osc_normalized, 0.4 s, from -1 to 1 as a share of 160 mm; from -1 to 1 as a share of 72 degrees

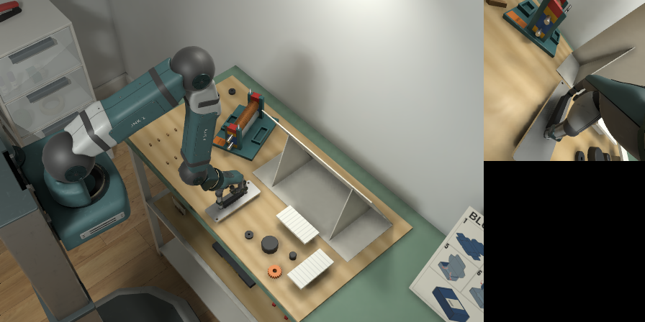R 453 -47 46, 1 -16 -99, 100 7 0, 51, tips 17 2 125, 14 90 125, 6 45 63. Base. Camera -48 -895 1467, 33 52 -78, 83 -56 -2

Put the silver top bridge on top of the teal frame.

[0.109, 0.127, 0.375, 0.001, 0.000, 0.042, 0.26, -0.006, -0.006, 0.000, 0.002, -0.006, 0.000, 0.000, 0.000, 0.000, 0.000, 0.000, 0.000]
